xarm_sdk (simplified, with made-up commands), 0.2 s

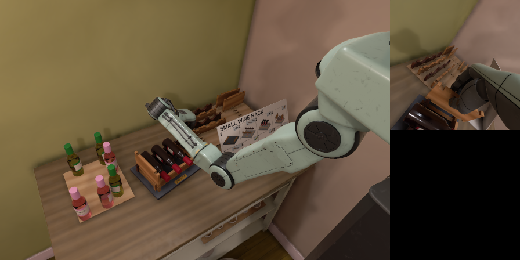R 639 75 169, 2 -8 -100, 30 -95 8, 6, tips 19 43 148, 31 68 150, 8 68 150, -13 51 67. Base. Camera -141 429 1012, 63 -34 -70, -42 -91 6
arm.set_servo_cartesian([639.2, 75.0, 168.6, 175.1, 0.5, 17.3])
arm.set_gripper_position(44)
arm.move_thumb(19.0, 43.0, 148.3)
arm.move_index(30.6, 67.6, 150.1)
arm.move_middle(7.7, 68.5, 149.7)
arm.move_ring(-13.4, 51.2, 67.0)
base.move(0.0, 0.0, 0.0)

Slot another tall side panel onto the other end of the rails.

arm.set_servo_cartesian([639.1, 76.0, 158.4, 175.3, 0.7, 17.4])
arm.set_gripper_position(0)
arm.move_thumb(22.3, 67.4, 138.9)
arm.move_index(28.8, 55.3, 145.2)
arm.move_middle(7.0, 58.0, 144.7)
arm.move_ring(-13.4, 51.2, 66.9)
